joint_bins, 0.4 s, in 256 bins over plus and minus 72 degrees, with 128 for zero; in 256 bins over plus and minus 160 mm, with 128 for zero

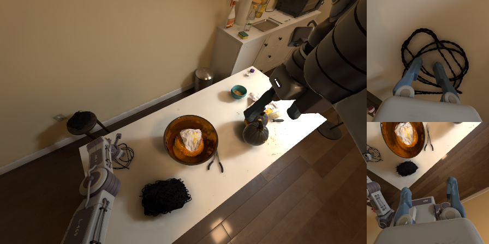R joints 169 -10 5 69 42 -103 -34, 365 -182 1334, 0 0 -100, 0 -100 0, 72. L joints 71 -2 -76 37 -54 6 -157, 499 356 772, 22 6 -97, -48 -86 -16, 22. Torso joints 676. Base. Camera 228 -4 1544, 52 -3 -86, -6 -100 0

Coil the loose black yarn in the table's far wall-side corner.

128 128 128 128 128 128 128 255 132 124 126 137 123 131 126 78 128 128 128 128
